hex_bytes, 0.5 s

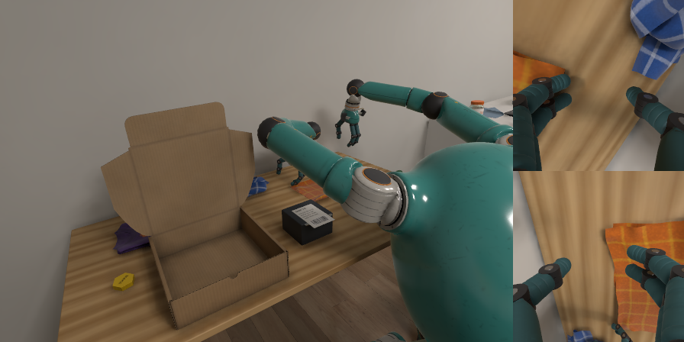R 365 420 1268, -10 98 19, 46 21 -86, 60, tips 0 -39 145, 12 38 147, -12 38 147. L 84 519 1133, -41 88 24, -75 -47 45, 60, tips 0 40 146, 12 -38 147, -12 -38 147. Base. Camera 1362, -3 39 92, 100 9 0

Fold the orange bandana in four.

8008008008008008008518008008008008008008008008007DE8AB6657F47F47FA848800800800800800800800800800800800800
